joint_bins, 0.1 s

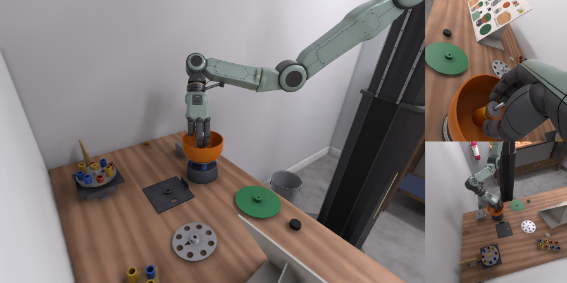R joints 19 42 59 38 -101 -87, 700 -86 1015, 0 0 -100, 26 96 0, 35, tips 20 29 149, 30 83 149, 8 83 150, -13 48 79. Torso joints 783. Base. Camera 922 596 1401, -31 -82 -48, -94 34 3

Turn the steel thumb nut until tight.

126 138 109 125 124 105 77 128 128 128 128 128 128 128 128 128 128 128 128 128 128 128 128
